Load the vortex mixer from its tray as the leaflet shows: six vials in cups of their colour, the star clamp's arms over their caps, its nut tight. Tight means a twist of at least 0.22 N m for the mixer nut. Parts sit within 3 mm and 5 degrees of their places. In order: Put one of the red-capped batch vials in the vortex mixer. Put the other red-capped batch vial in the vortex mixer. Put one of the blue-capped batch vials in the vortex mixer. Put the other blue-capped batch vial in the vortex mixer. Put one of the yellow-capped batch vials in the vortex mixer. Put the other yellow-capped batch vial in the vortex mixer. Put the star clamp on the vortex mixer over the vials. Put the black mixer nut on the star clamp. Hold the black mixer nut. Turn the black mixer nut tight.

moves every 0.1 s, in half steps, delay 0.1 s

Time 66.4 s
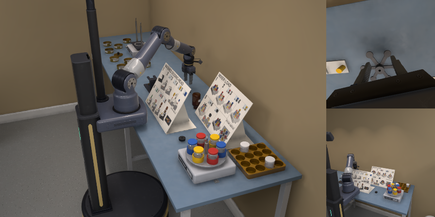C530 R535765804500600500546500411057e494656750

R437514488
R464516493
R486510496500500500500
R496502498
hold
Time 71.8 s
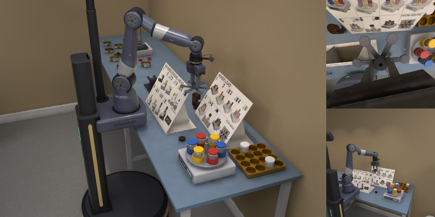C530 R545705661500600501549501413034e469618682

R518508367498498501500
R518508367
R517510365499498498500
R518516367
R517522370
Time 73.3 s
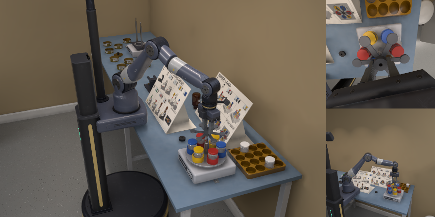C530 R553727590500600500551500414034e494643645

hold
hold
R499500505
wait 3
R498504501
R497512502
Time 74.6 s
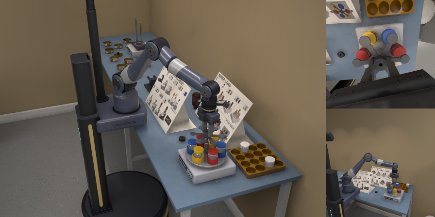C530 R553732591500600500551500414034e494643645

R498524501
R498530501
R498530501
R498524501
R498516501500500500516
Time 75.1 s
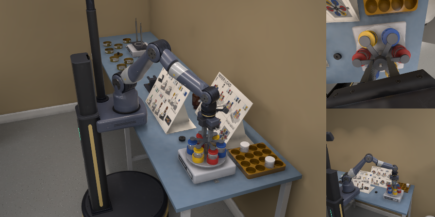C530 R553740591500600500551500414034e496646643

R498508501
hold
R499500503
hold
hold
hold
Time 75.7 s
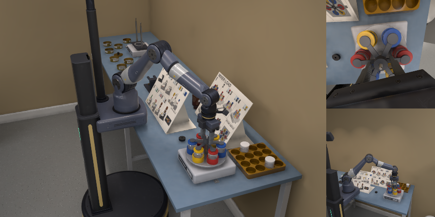C530 R553741591500600500551500414050e496646643

R500484500
R498468501
R493444511499502498500
R486432529500506500508
R470450561500516500500
R458482591500528500500
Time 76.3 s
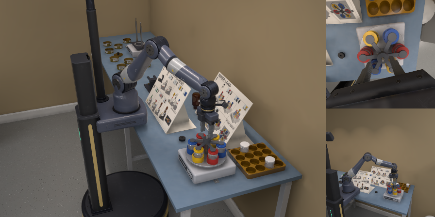C530 R551729595500600500548500412055e491637650

R451512604500536500500
R452534601501540502500
R452546597501540502500
R452554597500540500500
R454558593500538500500
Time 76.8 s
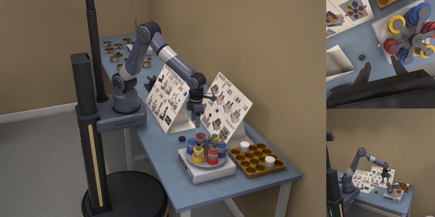C530 R539736623500600500514500401058e482626664

R457566589501536502500
R461574580501528502500
R466584573500522500500
R474586554500516500500
R483580535502508499500
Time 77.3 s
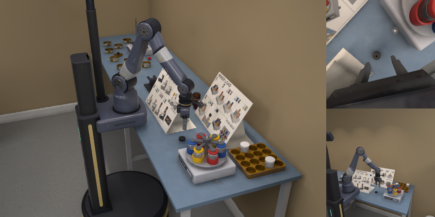C530 R528757645500600499486499401058e488628667

R491558517502504499500
R496534505
R497516502
R498504501
hold
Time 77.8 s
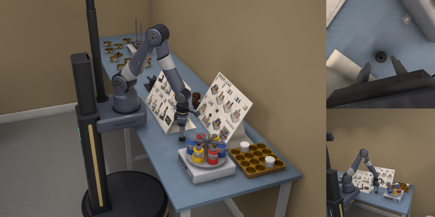C530 R527769648500600500483500401058e494633665

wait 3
R499500498
hold
hold
R500498500
hold
R500500500
R500510500
R499520498
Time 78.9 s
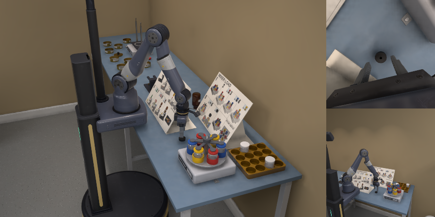C530 R527769648500600500483500401058e495634664

R499534498
R500542500
R498536501
R498522501
R500510500
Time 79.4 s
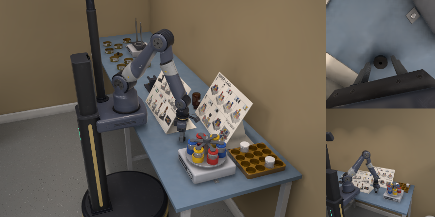C530 R527778648500600500483500401058e501640661

R500502500
hold
R500498500500500500470
hold
R500500500
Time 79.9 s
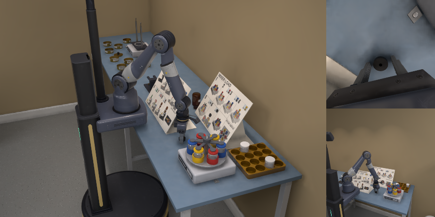C530 R527779648500600500483500401049e502640661

hold
hold
hold
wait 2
R498486501
R497468499
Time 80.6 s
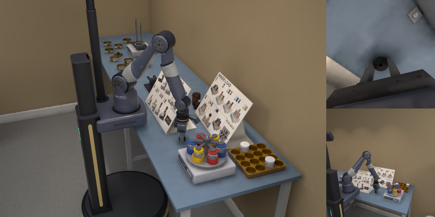C530 R527778648500600500483500401037e501639661

R500440496500498500500
R504416491500494500500
R510398481500486500500
R515390466500474500500
R523396448500456500500
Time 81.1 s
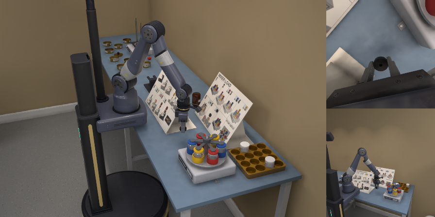C530 R529754643501600500495500400037e485627668

R532412435500438500500
R535430429501422502500
R536446426500414500500
R534460427500410500500
R532472431500410500500
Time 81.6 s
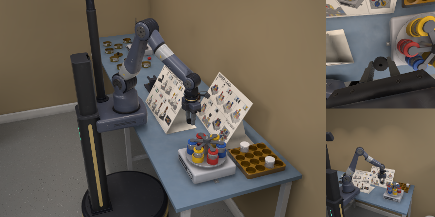C530 R538736624500600500562501422037e482627664

R534478430499408498500
R532480431499410498500
R534480430499410498500
R534482427499412498500
R535484424500418500500
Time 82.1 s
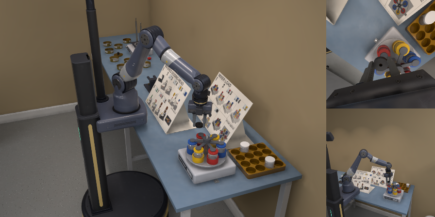C530 R548730602500600500600500504037e489634653

R535486424500428500500
R527494443499450498500
R517502465499474498500
R506502487499490498500
hold
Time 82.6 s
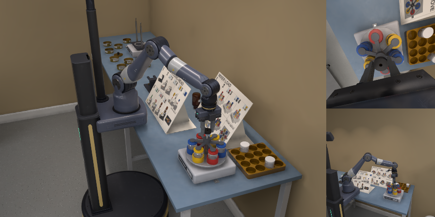C530 R553730591500600500593500536037e494643645

R498498501
R498498501500500500500
R498500501
R499504503
R499508503
R499508503
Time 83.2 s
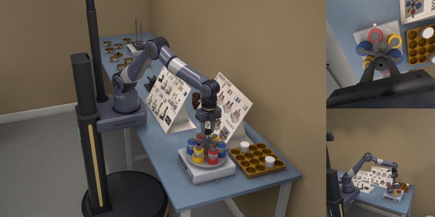C530 R553730591500600500593500536037e494643645

R499508503
R498508501
R498510501
R498510501
R499512503
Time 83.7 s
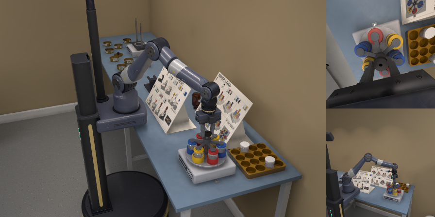C530 R553733591500600500593500536037e495644645

R498510501
R498506501
hold
hold
R501500502500550500504
R501500502500600500500
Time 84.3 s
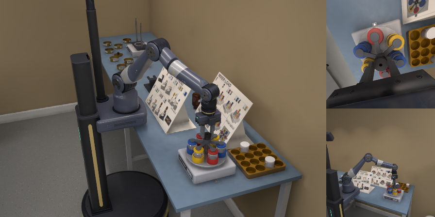C530 R553735591500600500595500532037e495644644

R501500502500618500500
R500500500500618500500
R500500500500618500500
R500500500498618501500
R500500500499618503500
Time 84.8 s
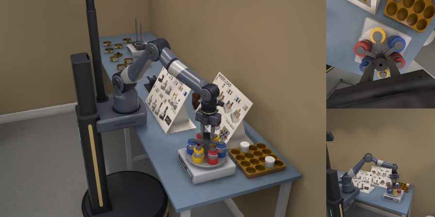C530 R553735591500600500571500430037e495644644

R500500500501618502500
R500500500500620500500
R498500501500618500500
R498500501501616502500
R498500501501616502500
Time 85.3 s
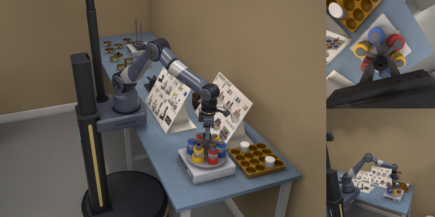C530 R553735591500600500468500405037e495644644

R498500501500618500500
R498500501500616500500
R498500501501620502500
R498500501501618502500
R498500501499616503500
